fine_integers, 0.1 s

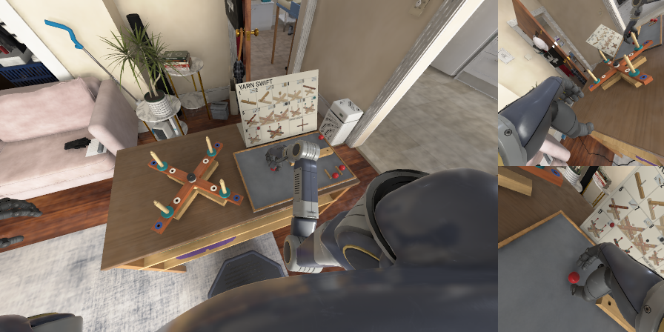R 467 -267 48, -1 0 -100, 99 17 -1, 38, tips 15 21 124, 24 74 125, 6 73 125, -10 40 66, -22 39 60. L 382 473 244, 26 -31 -91, -58 70 -41, 56, tips 15 -11 125, 21 -82 126, 4 -82 125, -13 -83 122, -27 -84 109. Base. Head -19 56. Camera 100 -21 670, 53 -18 -83, -32 -95 0
46697,-26659,4762,-20212,-23967,38,3777,1505,2062,12416,2354,7360,12515,617,7319,12514,-995,4023,6607,-2164,3917,5983,38171,47254,24434,-9970,27631,-5919,5622,1501,-1105,12466,2114,-8243,12569,423,-8210,12524,-1263,-8284,12180,-2705,-8433,10900,0,0,0,-3285,9757

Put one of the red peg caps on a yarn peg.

46626,-26740,3169,-20225,-23972,35,2883,1505,2562,12416,2354,6960,12515,617,6818,12514,-999,4023,6611,-2141,3919,5995,38180,47255,24429,-9969,27630,-5916,5622,1487,-1113,12466,2111,-8273,12558,426,-8213,12520,-1261,-8300,12182,-2703,-8448,10898,-1,5,2,-3272,9747
